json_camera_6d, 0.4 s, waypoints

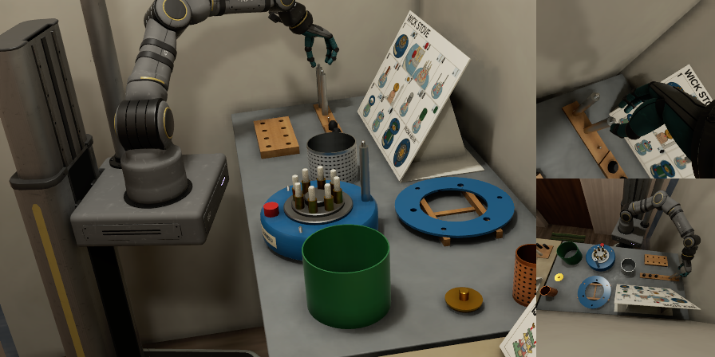R 140 -310 1801, 11 88 46, 92 -26 29, 30, tips 12 18 104, 20 60 105, 5 61 105. Base. Camera 734, -10 -88 -46
{"arm": {"position": [0.140, -0.310, 1.801], "rotation": [-0.376, -0.392, 0.840, 0.920, -0.264, 0.289], "gripper": 0.030, "thumb": [0.012, 0.018, 0.104], "index": [0.020, 0.060, 0.105], "middle": [0.005, 0.061, 0.105]}, "base": [0.000, 0.000, 0.000]}

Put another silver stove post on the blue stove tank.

{"arm": {"position": [0.146, -0.268, 1.823], "rotation": [-0.376, -0.392, 0.840, 0.920, -0.264, 0.289], "gripper": 0.030, "thumb": [0.013, 0.019, 0.104], "index": [0.020, 0.059, 0.105], "middle": [0.005, 0.059, 0.105]}, "base": [0.000, 0.000, 0.000]}
